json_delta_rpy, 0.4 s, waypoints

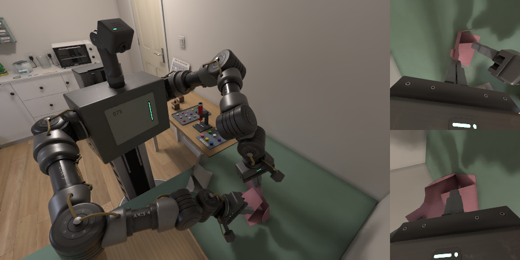R 653 94 62, 45 71 -54, -25 -48 -84, 0. L 635 144 153, 15 22 -96, -45 -85 -27, 1. Base. Camera 746 -273 671, -56 58 -60, 73 68 -2

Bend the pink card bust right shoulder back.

{"right": {"position": {"x": -97.3, "y": 92.8, "z": 47.7}, "rotation": {"roll": 1.7, "pitch": 3.3, "yaw": 5.8}}, "left": {"position": {"x": 0.5, "y": 0.4, "z": -1.0}, "rotation": {"roll": -0.1, "pitch": 0.2, "yaw": 0.0}, "grip": 0.00}}
